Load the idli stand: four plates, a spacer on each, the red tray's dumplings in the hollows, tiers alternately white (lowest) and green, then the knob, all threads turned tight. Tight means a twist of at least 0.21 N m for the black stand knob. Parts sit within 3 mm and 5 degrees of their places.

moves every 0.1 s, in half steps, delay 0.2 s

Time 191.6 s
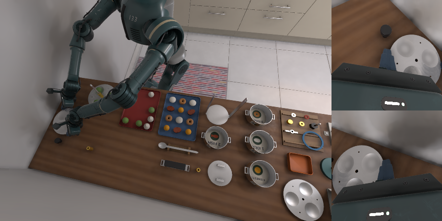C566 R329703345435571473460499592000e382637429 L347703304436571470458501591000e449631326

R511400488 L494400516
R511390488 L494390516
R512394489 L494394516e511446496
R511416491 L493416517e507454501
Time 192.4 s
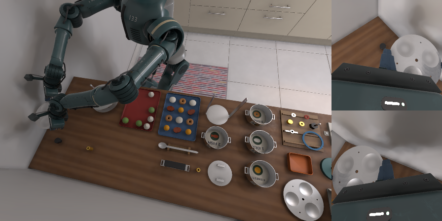C566 R329671345434570473461498592000e377618433 L347671304437571469458502591000e455614323

hold
hold
B499501500
B492505500
B480512500
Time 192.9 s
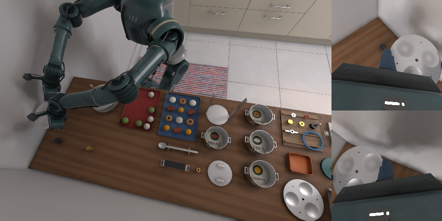C566 R329671345434570473461498592000e377618433 L347671304437571469458501591000e455613323

B466520499
B457526499
B453528499
B457525500
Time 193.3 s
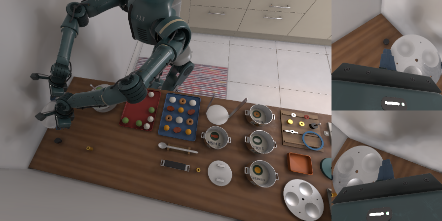C566 R340671346434571473461498592000e386618433 L358671304437571469458502591000e464613323

B465520500
B478513500
hold
hold
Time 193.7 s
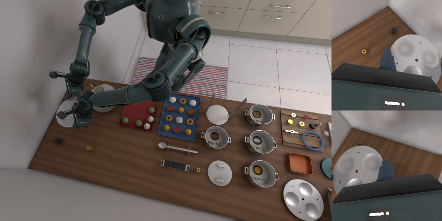C566 R361670346434570473461498592000e407618434 L379671305436571469458501591000e485613324

hold
hold
hold
hold
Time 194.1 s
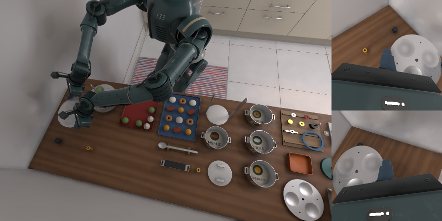C566 R361671346434570473461498592000e409618434 L379671305437571469458502591000e487613324

hold
hold
R512478489 L493476517
R512454489 L493452517
R511422491 L493420517
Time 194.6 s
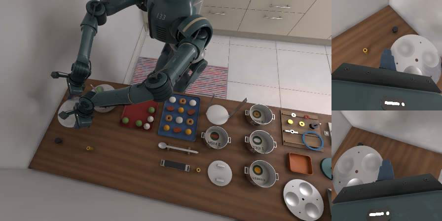C566 R361670346434571473461498592000e409618434 L379671305437571469458502591000e487613324

R514402491 L497402519
R522390496496498499500 L503390524503506503500
R537396503 L516396533
R562420520497500497500 L539420547504510501500e546456493
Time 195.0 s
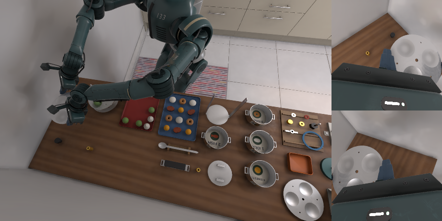C566 R361654347434570474461498592000e410611435 L379654305436571469458501591000e489608324

R589448535497504497500 L561448561503512500500
R604476546497506497500 L573476569502514501500
R609492548497506497500 L576490572503514503500
R611500549497506497500 L577498576504516501500
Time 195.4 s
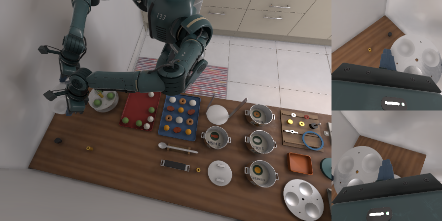C566 R373639354433570476465498594000e409598441 L390640312436571471461502592000e498599322

R608500550497506497500e508460521 L577498576504516501500
R608498550497506497500 L579498577504516501500
R608500550497506497500 L579500577504514501500
R608502550497506497500 L579502577504514501500e569508494
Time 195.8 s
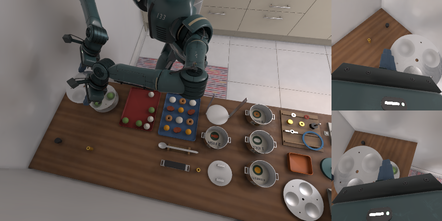C566 R394639367431570481472498596000e409590448 L407640323434571476468502595000e514599318

R605506547497506497500 L577506576504516501500e566512497
R592526541497504497500 L568526568504516501500e556522496
R574546528496502499500 L553546557e541528493
R543552511 L528552541507510501500e520524496
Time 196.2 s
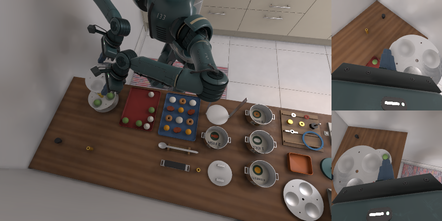C566 R414640379430570487479498598000e412584449 L424640335432571480475503597000e529601316

R521544497494498498500 L509546529
R508526488 L500530521
hold
R505500488
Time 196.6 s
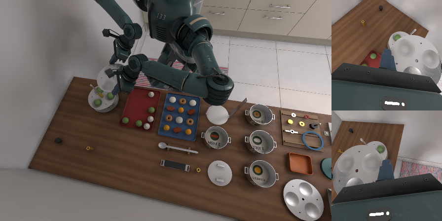C566 R421650384430570488481498598000e414586445 L430650339432571483477502597000e534606315

R505498488
hold
R502498486 L494500519
R488498484 L483500517
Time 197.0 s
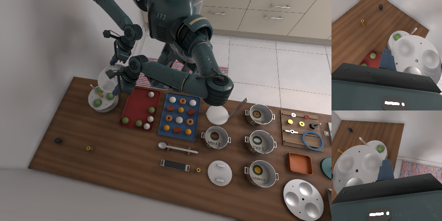C566 R421651384430570488481498598000e414587445 L430651339432571483477502597000e535606315

R469498481 L464500514
R443498477 L438500510
R426498472 L418500505
R413498472 L407500503e417478510
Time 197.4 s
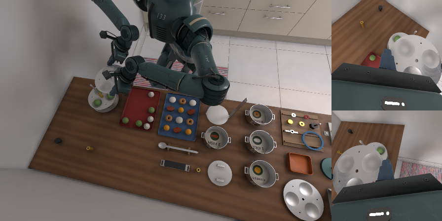C566 R416651383430571488481498598000e412587446 L425651338432571483477502597000e531605315

R410498472 L404498503
R420500473 L414498507
R436502476 L428502509
R462508480 L453508512
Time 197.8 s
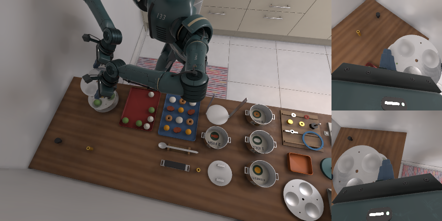C566 R398651380430571488481498598000e407590452 L406651335432571483478502597000e515602317

R483516483 L473516516
R498518485e500506494 L489518519503504503500
R503516487 L494518519
R508510488 L496510520
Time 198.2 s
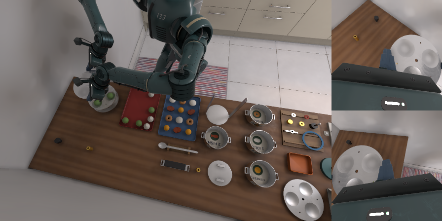C566 R390654378430571488481498598000e404593453 L399654333432571483478502597000e506602318

hold
R506498487
hold
hold
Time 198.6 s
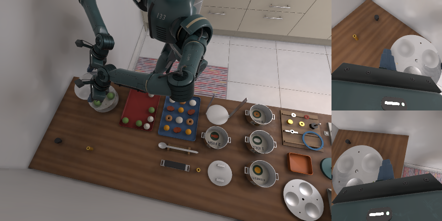C566 R389656378430571488481498598000e404594453 L398656333432571482477502597000e506603318

R505502488 L496502520
R505506488 L496506520
R506508487 L496510520
R506506487 L496510520
R506506487 L496506520
L496504520
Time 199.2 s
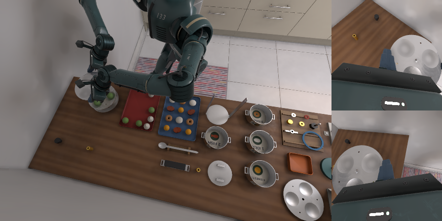C566 R389658378430571488481498598000e404594452 L398657333432571482477502597000e505604318

hold
R506504487
hold
hold
R503504487 L494506519
R499504486 L491506519
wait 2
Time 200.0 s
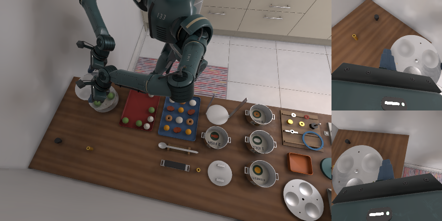C566 R389658378430570488481498598000e403595452 L398657333431570482477502597000e505604318

R506504487 L497506519
R512504489 L501506520
L503506521
R512504489
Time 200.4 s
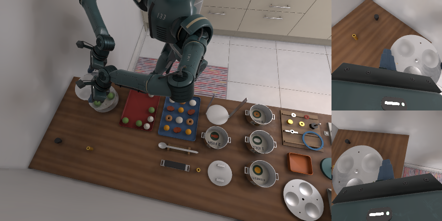C566 R389658378430570488481499598000e403595452 L398657333431571482477502597000e505604318

R506498487 L496500520
R503498487 L491498519e495492503
hold
hold
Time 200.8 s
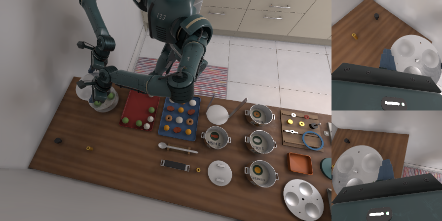C566 R390659378430571488481498598000e403595452 L399658333432571482477502597000e506605318

hold
R506510487 L497514519
R506528487 L496530520
R506548487 L496550520
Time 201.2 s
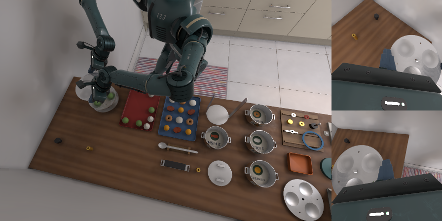C566 R389659378430571488481498598000e403595452 L398658333432571483477502597000e505604318

R506560487 L496562520
R505562486 L496566520
R506556487 L496558520e484526500
R505544488 L496544520
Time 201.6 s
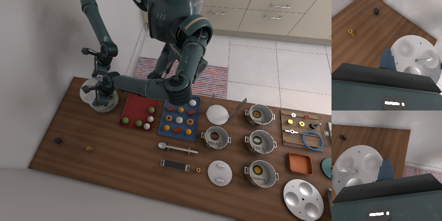C566 R390670378430571488481498598000e402600450 L398669333432571482477502597000e504608317

R505530488e503514487 L497532519
R502514494 L498516511
R502502501 L499506504
R501500511497498500500 L501500496
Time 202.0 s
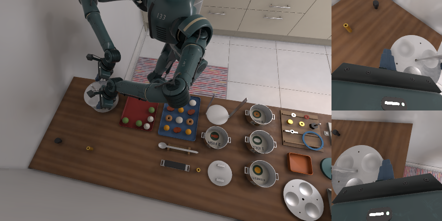C566 R390678378430571488481498598000e402605448 L398678333432571483478502597000e502613317

R498496517 L503498484
R500482521 L509484481
R504462522 L513468482
R515438529500498497500 L524446484e534468498
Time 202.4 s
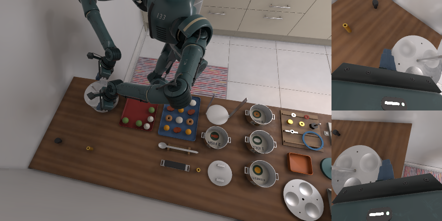C566 R389678381430570486480500598000e401604450 L399678331431571485479500598000e503614316

R518422537501494496500 L527438478500498500536
R498424551502486491500 L504464453500490500500
R469436566505478486500e477464621 L475506428501484498500
R448448574506474481500e477478642 L456534416501482498500
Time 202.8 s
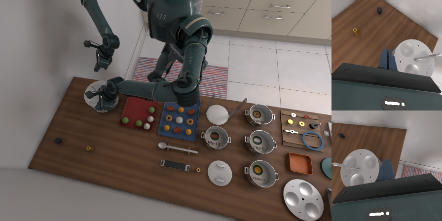C566 R392664388432572484476500597000e400596458 L403666327431571484478500598007e510608316

R445454574506474481500e485494638 L455540418500484500500
R448456574507474483500 L453542417499482502500
R452460567509474484500 L452542418499482502500
R461468554508480488500 L452544418500482500500
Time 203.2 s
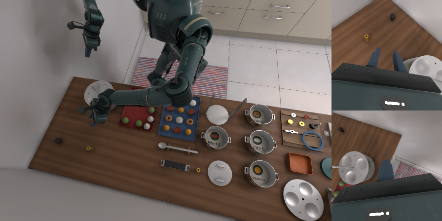C566 R382653403446581476459500591000e396592485 L395673310434571476466500594036e504611317

R474480536505486491500 L454544419500484500500
R487490518 L455542424500484500500
L459538432499484502500
L468528448499488502500
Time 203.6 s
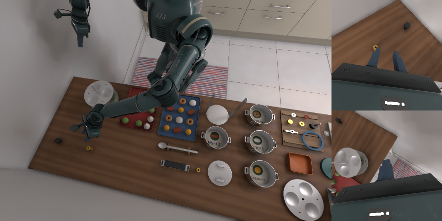C566 R375647413457586473447501585000e396594503 L385682293438571468455500589036e492619320

L479520466500492500500
L489508482
L497504495
L500500500499500502500
